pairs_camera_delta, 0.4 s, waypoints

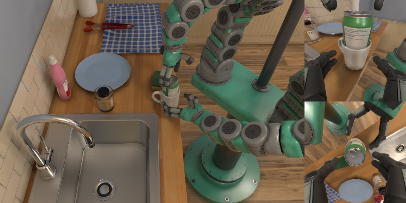R 73 -97 1046, 1 62 78, -47 69 -55, 79, tips 0 -48 146, 12 48 146, -12 48 146. L 98 -1 1101, -48 -38 79, 85 -41 32, 89, tips 0 53 146, 12 -53 147, -12 -53 147. Camera 1847, 0 -62 -78

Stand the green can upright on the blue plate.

R: position x=+0 y=+25 z=+32 rotation rx=+0.0 ry=-0.1 rz=+0.1 grip=-8 thumb thumb_x=+0 thumb_y=+3 thumb_z=+0 index index_x=+0 index_y=-5 index_z=+0 middle middle_x=+0 middle_y=-5 middle_z=+0 | L: position x=-18 y=-14 z=+35 rotation rx=-0.1 ry=+0.3 rz=-0.3 grip=-15 thumb thumb_x=+0 thumb_y=-11 thumb_z=-1 index index_x=+0 index_y=+11 index_z=-1 middle middle_x=+0 middle_y=+11 middle_z=-1
